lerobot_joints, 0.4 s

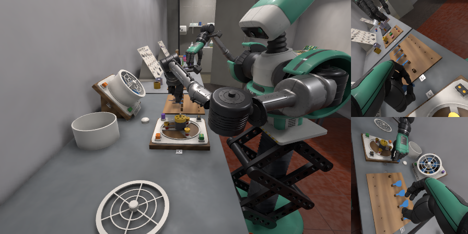R joints 140 116 -85 133 114 -93 -9, 305 -357 1053, 1 1 -100, 83 56 1, 26, tips 15 26 124, 24 67 125, 6 67 125, -10 41 66, -22 39 60. L joints 94 17 -74 93 103 -72 -33, 427 -116 939, 0 0 -100, 28 96 0, 0, tips 17 -36 107, 19 -54 108, 6 -44 64, -10 -42 58, -22 -41 53. Torso joints 180. Camera 523 656 1237, -9 -90 -43, -99 11 -1
{"right_j1.pos": 140.2, "right_j2.pos": 116.3, "right_j3.pos": -85.1, "right_j4.pos": 133.1, "right_j5.pos": 114.1, "right_j6.pos": -92.9, "right_j7.pos": -8.9, "right_grip.pos": 27, "right_thumb_x.pos": 15.3, "right_thumb_y.pos": 26.0, "right_thumb_z.pos": 124.1, "right_index_x.pos": 24.2, "right_index_y.pos": 67.2, "right_index_z.pos": 125.2, "right_middle_x.pos": 6.4, "right_middle_y.pos": 66.6, "right_middle_z.pos": 124.8, "right_ring_x.pos": -10.2, "right_ring_y.pos": 40.6, "right_ring_z.pos": 65.7, "right_little_x.pos": -21.7, "right_little_y.pos": 38.8, "right_little_z.pos": 59.8, "left_j1.pos": 94.0, "left_j2.pos": 16.9, "left_j3.pos": -74.4, "left_j4.pos": 92.9, "left_j5.pos": 102.7, "left_j6.pos": -72.1, "left_j7.pos": -33.0, "left_grip.pos": 0, "left_thumb_x.pos": 17.2, "left_thumb_y.pos": -35.7, "left_thumb_z.pos": 106.7, "left_index_x.pos": 19.5, "left_index_y.pos": -54.1, "left_index_z.pos": 108.2, "left_middle_x.pos": 6.3, "left_middle_y.pos": -44.4, "left_middle_z.pos": 64.4, "left_ring_x.pos": -10.0, "left_ring_y.pos": -41.8, "left_ring_z.pos": 57.7, "left_little_x.pos": -21.6, "left_little_y.pos": -40.9, "left_little_z.pos": 52.7, "t1.pos": 180.2}

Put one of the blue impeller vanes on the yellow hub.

{"right_j1.pos": 140.3, "right_j2.pos": 116.3, "right_j3.pos": -84.9, "right_j4.pos": 133.1, "right_j5.pos": 114.2, "right_j6.pos": -93.0, "right_j7.pos": -8.8, "right_grip.pos": 27, "right_thumb_x.pos": 14.7, "right_thumb_y.pos": 25.4, "right_thumb_z.pos": 124.5, "right_index_x.pos": 24.2, "right_index_y.pos": 67.8, "right_index_z.pos": 125.1, "right_middle_x.pos": 6.5, "right_middle_y.pos": 66.8, "right_middle_z.pos": 124.8, "right_ring_x.pos": -10.4, "right_ring_y.pos": 40.6, "right_ring_z.pos": 65.6, "right_little_x.pos": -21.3, "right_little_y.pos": 39.3, "right_little_z.pos": 60.2, "left_j1.pos": 93.5, "left_j2.pos": 28.2, "left_j3.pos": -69.0, "left_j4.pos": 93.6, "left_j5.pos": 111.8, "left_j6.pos": -83.6, "left_j7.pos": -49.6, "left_grip.pos": 0, "left_thumb_x.pos": 19.2, "left_thumb_y.pos": -39.7, "left_thumb_z.pos": 103.7, "left_index_x.pos": 20.0, "left_index_y.pos": -50.2, "left_index_z.pos": 106.1, "left_middle_x.pos": 6.3, "left_middle_y.pos": -44.6, "left_middle_z.pos": 65.0, "left_ring_x.pos": -10.5, "left_ring_y.pos": -41.2, "left_ring_z.pos": 58.1, "left_little_x.pos": -21.6, "left_little_y.pos": -40.9, "left_little_z.pos": 51.7, "t1.pos": 179.2}
